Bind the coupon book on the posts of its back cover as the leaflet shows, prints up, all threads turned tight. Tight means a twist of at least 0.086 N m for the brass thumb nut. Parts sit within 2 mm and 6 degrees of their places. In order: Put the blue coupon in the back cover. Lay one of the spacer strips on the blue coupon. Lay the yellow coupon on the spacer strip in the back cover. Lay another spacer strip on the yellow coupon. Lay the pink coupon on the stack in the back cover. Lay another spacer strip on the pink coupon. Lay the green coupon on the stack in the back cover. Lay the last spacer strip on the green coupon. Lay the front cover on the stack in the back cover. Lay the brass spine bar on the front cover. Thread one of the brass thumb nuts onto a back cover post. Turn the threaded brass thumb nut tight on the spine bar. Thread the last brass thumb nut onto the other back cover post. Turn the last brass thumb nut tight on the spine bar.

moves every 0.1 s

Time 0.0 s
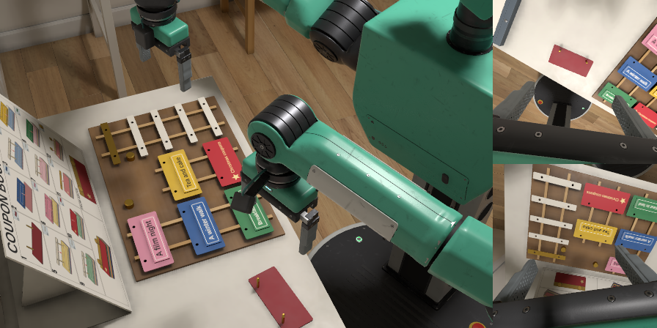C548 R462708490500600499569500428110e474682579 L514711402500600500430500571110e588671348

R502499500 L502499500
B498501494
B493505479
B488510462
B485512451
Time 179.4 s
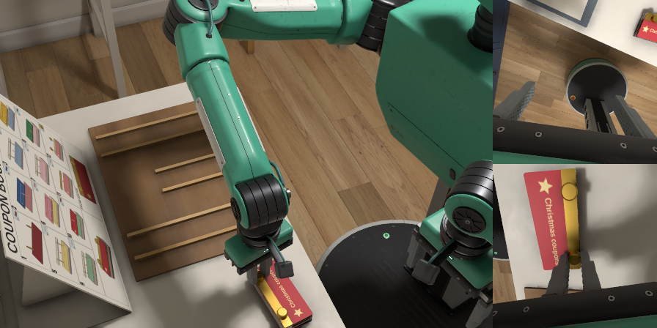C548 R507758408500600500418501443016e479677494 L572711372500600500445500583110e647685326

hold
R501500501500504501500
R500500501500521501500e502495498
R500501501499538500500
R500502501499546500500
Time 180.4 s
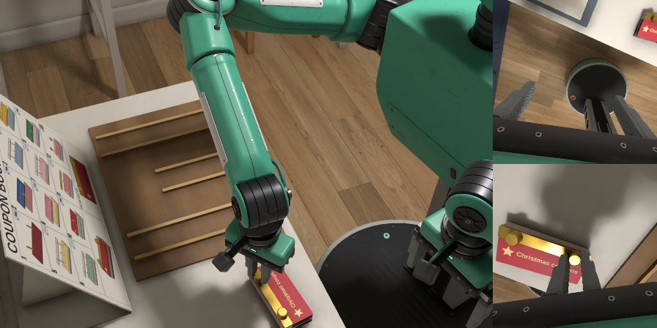C548 R507758408500600500419500558016e482670492 L573711372500600500445500583110e647685326

R499503501500527501500
R499503501500510501500
hold
hold
R499504501500509501504
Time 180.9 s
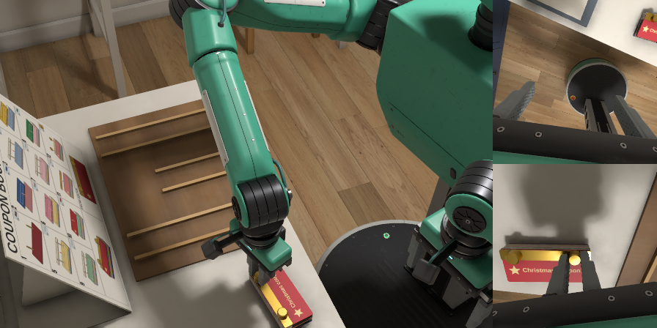C548 R507758408500600500436500577016e484667491 L572711372500600500445500583110e647685326

R499505501500519501500
R499505501500522500500
R499505501500523500500
R499504502500524500500
R499504502500524501500
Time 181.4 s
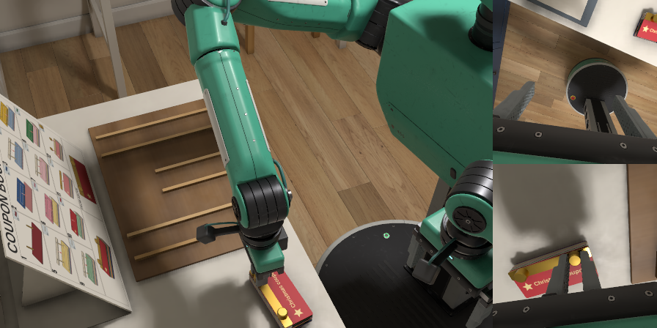C548 R507758408500600500472500596017e485665490 L572711372500600500445500583110e647685326

R499504502500523501500
R499504502500523500500
R499504502500524500500e506494494
R499504502501523501500
R499503502501514501500
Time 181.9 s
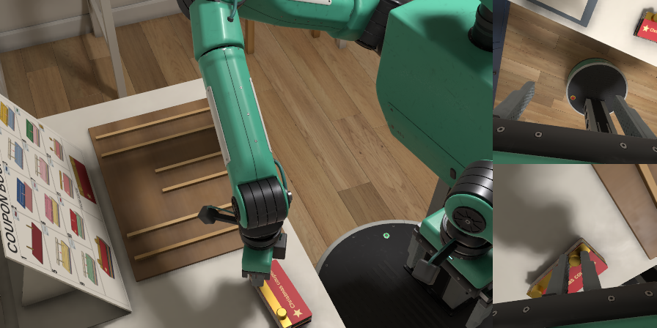C548 R507759408500600500516500599017e488660489 L572711372500600500445500583110e647685326

hold
hold
R500501502500500500490
R500500502500500500513
hold
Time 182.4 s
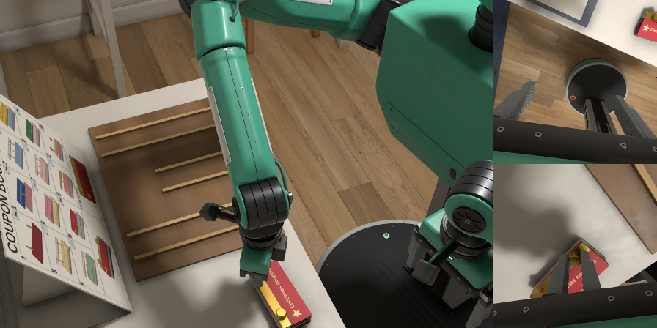C548 R507759408500600500520500598025e488660488 L572711372500600500445500583110e647685326

hold
hold
R501498501
R500491501
R500483501499500500530
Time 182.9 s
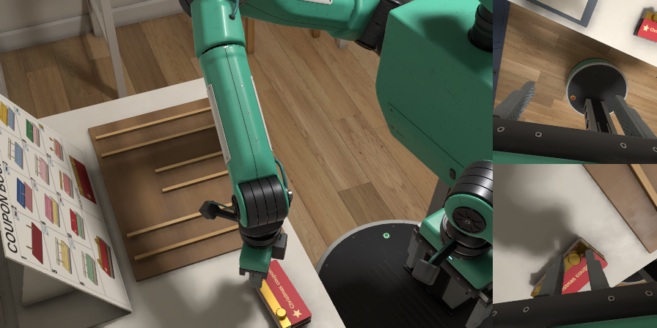C548 R507756408500600500520500598030e488659489 L572711372500600500445500583110e647685326

R500471502
R501462502500500500500
R501459501
R500458501
R500458501
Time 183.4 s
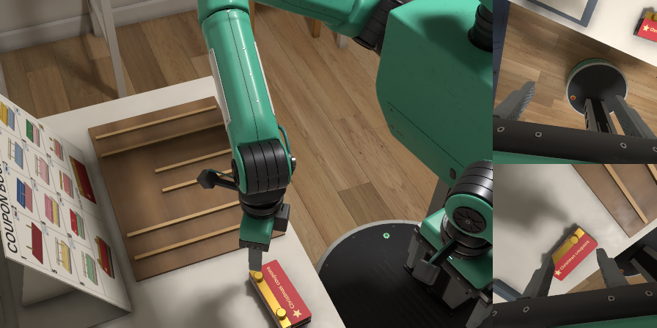C548 R507735408500600500520500598060e491651495 L572711372500600500445500583110e647685326

R500462501
R500476501
hold
hold
hold
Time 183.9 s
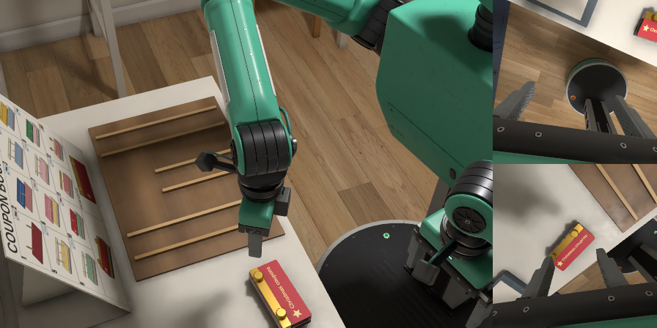C548 R507727408500600500520500598060e492647497 L572711372500600500445500583110e647685326

hold
hold
hold
R500499502
hold
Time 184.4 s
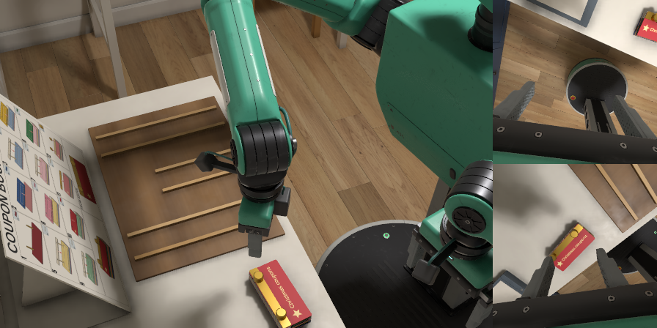C548 R507727408500600500520500598060e492647497 L572711372500600500445500583110e647685326

hold
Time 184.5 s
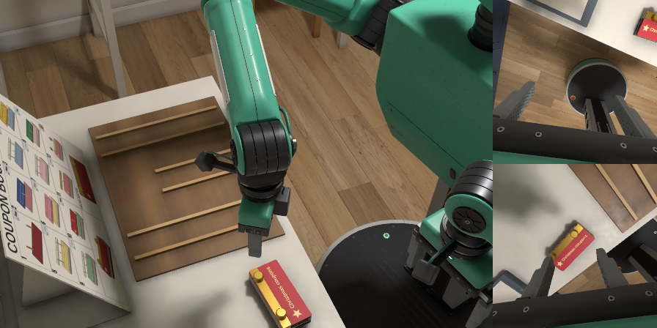C548 R507727408500600500520500598060e492647497 L572711372500600500445500583110e647685326

hold
hold
hold
hold
hold
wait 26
done
